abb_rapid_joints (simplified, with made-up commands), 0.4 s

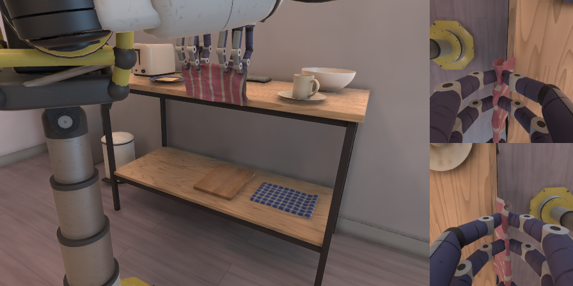R joints 100 1 -81 83 -83 98 51, 623 135 1028, 3 2 -100, -85 -53 -4, 0, tips 30 -7 234, 29 18 234, -29 23 232, -29 -2 231. L joints -41 134 56 124 -62 76 97, 519 295 1027, 2 0 -100, 84 54 2, 0, tips 29 7 234, 29 -18 235, -29 -22 233, -29 3 232. Torso joints 571. Camera 6 -818 1140, 45 82 -36, 88 -48 3
T_ROB_R: MoveAbsJ [99.6,0.9,-81.3,82.7,-83.1,98.5,51.0], v10, fine, tool0;
T_ROB_R: g_MoveTo 0.0;
T_ROB_R: Set_thumb [29.8,-6.6,234.5];
T_ROB_R: Set_index [29.5,18.0,234.5];
T_ROB_R: Set_middle [-29.5,23.2,232.1];
T_ROB_R: Set_ring [-29.5,-1.9,231.0];
T_ROB_L: MoveAbsJ [-41.4,134.4,55.6,124.0,-61.9,75.9,97.4], v10, fine, tool0;
T_ROB_L: g_MoveTo 0.0;
T_ROB_L: Set_thumb [29.5,7.3,234.5];
T_ROB_L: Set_index [29.5,-17.6,234.6];
T_ROB_L: Set_middle [-29.5,-21.8,232.5];
T_ROB_L: Set_ring [-29.5,3.1,232.1];
Set_torso [570.8];

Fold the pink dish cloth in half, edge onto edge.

T_ROB_R: MoveAbsJ [97.4,1.6,-82.6,84.4,-83.7,97.3,51.7], v100, fine, tool0;
T_ROB_R: Set_thumb [29.8,16.8,221.9];
T_ROB_R: Set_index [29.5,-16.9,217.7];
T_ROB_R: Set_middle [-29.5,-2.9,221.1];
T_ROB_R: Set_ring [-29.5,22.9,217.0];
T_ROB_L: MoveAbsJ [-43.7,135.0,54.2,125.4,-64.5,73.4,98.5], v100, fine, tool0;
T_ROB_L: Set_thumb [29.5,-16.6,222.5];
T_ROB_L: Set_index [29.5,17.3,217.8];
T_ROB_L: Set_middle [-29.5,6.4,219.9];
T_ROB_L: Set_ring [-29.5,-23.8,216.5];
